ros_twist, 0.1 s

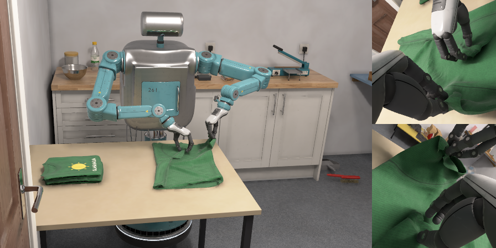R 395 76 26, 6 12 -99, 43 89 13, 23, tips 15 27 125, 21 65 126, 4 65 125. L 410 207 93, -3 5 -100, -56 82 6, 0, tips 15 -36 125, 24 -47 125, 4 -46 124. Base. Camera 2229 -355 856, -91 22 -35, 21 98 5

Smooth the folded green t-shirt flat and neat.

right_twist: {linear: {x: 0.005, y: 0.019, z: 0.005}, angular: {x: 0.12, y: -0.08, z: 0.03}}
right_gripper: {position: 0.031}
right_thumb: {thumb_x: 0.000, thumb_y: 0.000, thumb_z: 0.000}
right_index: {index_x: 0.000, index_y: 0.000, index_z: 0.000}
right_middle: {middle_x: 0.000, middle_y: 0.000, middle_z: 0.000}
left_twist: {linear: {x: 0.000, y: 0.012, z: -0.007}, angular: {x: 0.00, y: 0.00, z: 0.00}}
left_gripper: {position: 0.000}
left_thumb: {thumb_x: 0.000, thumb_y: 0.000, thumb_z: 0.000}
left_index: {index_x: 0.000, index_y: 0.000, index_z: 0.000}
left_middle: {middle_x: 0.000, middle_y: 0.000, middle_z: 0.000}
cmd_vel: {linear: {x: 0.000, y: 0.000}, angular: {z: 0.00}}
